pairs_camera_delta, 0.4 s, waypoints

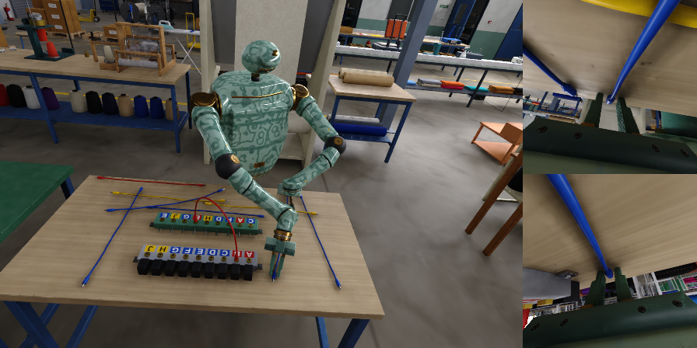R 49 360 1005, -22 95 -20, 97 20 -13, 17. L 135 97 1406, 2 19 98, -99 -14 5, 25. Base. Camera 870, 9 -82 -56

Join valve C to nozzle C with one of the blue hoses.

R: position x=-1 y=+4 z=+2 rotation rx=+0.6 ry=+0.7 rz=+0.2 grip=-17 | L: position x=+0 y=+3 z=+2 rotation rx=-0.6 ry=+0.2 rz=-0.6 grip=-25 | base forward=+0 left=+1 turn_left=+0.0
